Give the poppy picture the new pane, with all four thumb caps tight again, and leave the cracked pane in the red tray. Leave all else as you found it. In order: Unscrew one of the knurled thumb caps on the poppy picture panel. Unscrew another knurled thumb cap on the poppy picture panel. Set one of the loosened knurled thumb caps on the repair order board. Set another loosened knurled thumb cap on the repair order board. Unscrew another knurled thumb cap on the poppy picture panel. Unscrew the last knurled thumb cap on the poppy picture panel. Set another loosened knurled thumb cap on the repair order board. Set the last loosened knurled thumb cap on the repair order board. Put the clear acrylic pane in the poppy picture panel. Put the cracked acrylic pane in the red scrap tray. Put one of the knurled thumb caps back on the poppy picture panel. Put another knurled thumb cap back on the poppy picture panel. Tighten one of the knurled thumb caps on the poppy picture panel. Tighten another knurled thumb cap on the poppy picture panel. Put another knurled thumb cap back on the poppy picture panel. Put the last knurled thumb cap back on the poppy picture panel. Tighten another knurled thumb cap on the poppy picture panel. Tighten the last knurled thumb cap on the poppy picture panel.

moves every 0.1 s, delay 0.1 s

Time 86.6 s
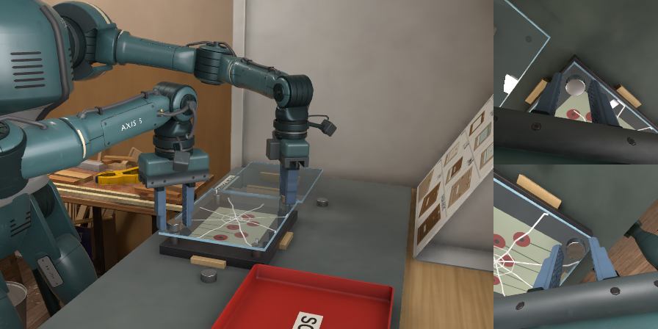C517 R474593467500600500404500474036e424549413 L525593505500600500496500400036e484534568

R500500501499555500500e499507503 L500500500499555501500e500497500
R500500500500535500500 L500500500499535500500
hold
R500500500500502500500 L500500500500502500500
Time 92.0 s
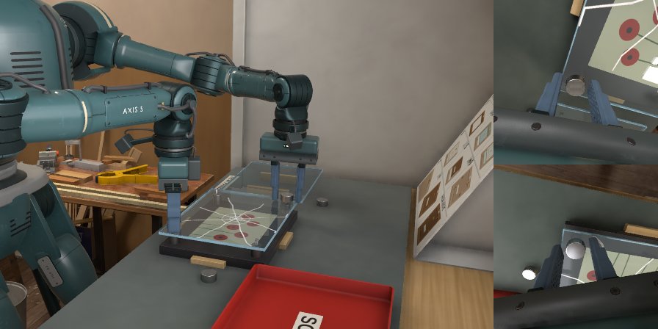C517 R474593467500600500512500599035e426535410 L525593505500600500409500542035e483540568

R500500500499559500500 L500500500500559501500e501494500
R500500500499559500500 L500500500500559501500
R501500500499559500500 L500500500499558501500
R500501500500559501500e499504500 L500500500499558501500
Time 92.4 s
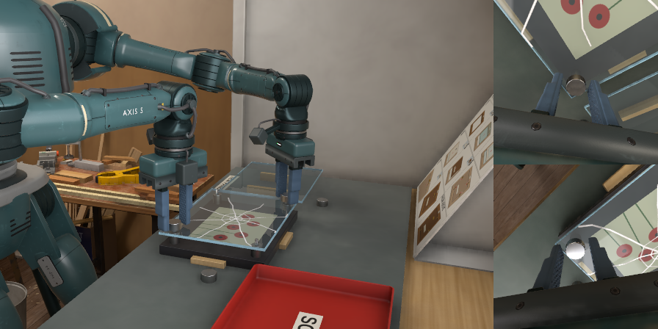C517 R474592468500600500578500562035e426537410 L525593505500600500465500594035e483538568

R500500500500559500500 L500500500500559500500
R500500500499559500500 L500500500500559500500e501494501
R499500500499559501500 L500500500500560500500
R500500500499558501500 L500500500499559501500
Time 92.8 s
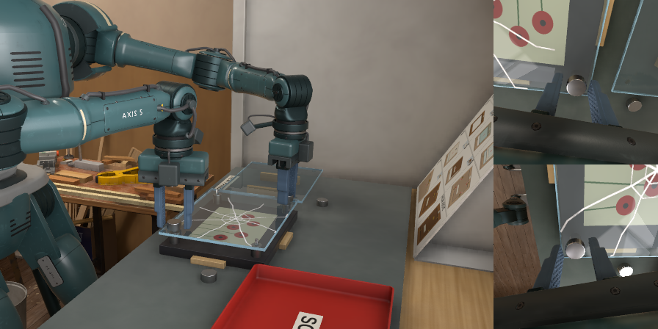C517 R474593467500600500595500468035e425540410 L525593505500600500559500581035e484536568

R500500500499559500500 L500500500499559501500
R500500500500559500500e499504501 L500500500500559500500e501496500
R500500500500559500500 L500500500500559500500
R500500500499559500500 L500500500500559500500
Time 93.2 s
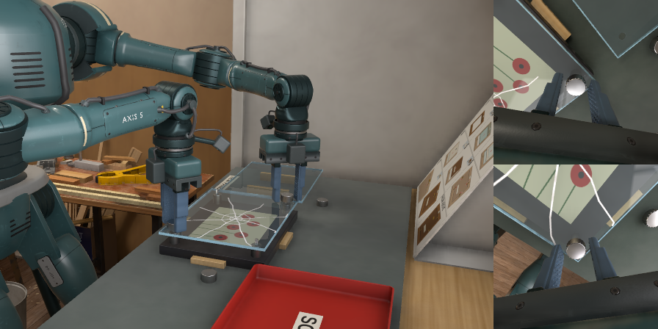C517 R474593467500600500535500406035e425542411 L525593505500600500600500504035e484535568

R500500500499559500500 L500500500500558500500
R500500500500559500500 L500500500500559501500e500495500
R500500500500558500500 L500500500499559501500
R500501500500559501500e499506502 L500500500499559500500
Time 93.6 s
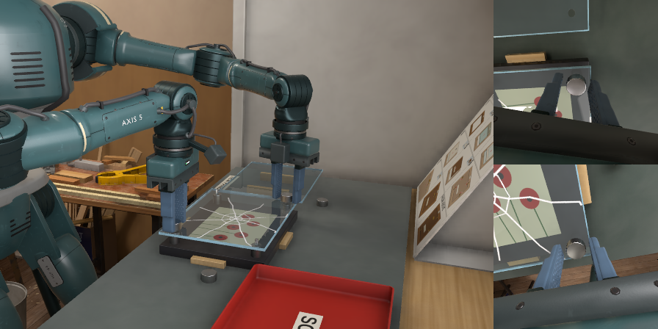C517 R474592467500600500450500413035e424546412 L525593505500600500567500426035e484534568

R500500500499559501500 L500500500500559500500
R500500500499559500500 L500500500500559500500
R500500500499559500500 L500500500500559501500
R500500501500555500500 L500500500500555501500e500495500
